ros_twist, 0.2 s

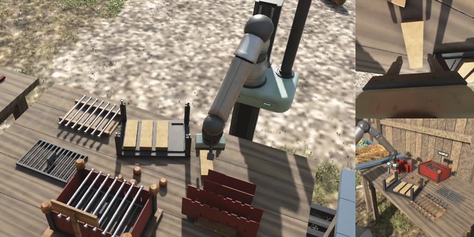R 520 -43 60, -23 -10 -97, 38 -93 0, 68. Base. Camera 1513 185 1189, -69 -25 -68, -37 93 3

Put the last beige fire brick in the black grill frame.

twist: {linear: {x: 0.002, y: -0.002, z: -0.011}, angular: {x: 0.00, y: 0.00, z: 0.00}}
gripper: {position: 0.068}
cmd_vel: {linear: {x: 0.000, y: 0.000}, angular: {z: 0.00}}
